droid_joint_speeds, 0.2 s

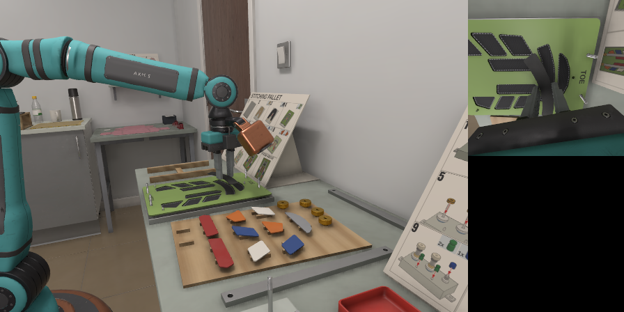R joints 31 2 103 0 75 64, 580 -313 64, 0 0 -100, 100 -9 0, 24. Camera 112 -980 310, 58 78 -24, 79 -61 -4

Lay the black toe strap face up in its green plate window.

[-0.03, 0.02, 0.06, 0.00, -0.09, 0.46, 0.81]
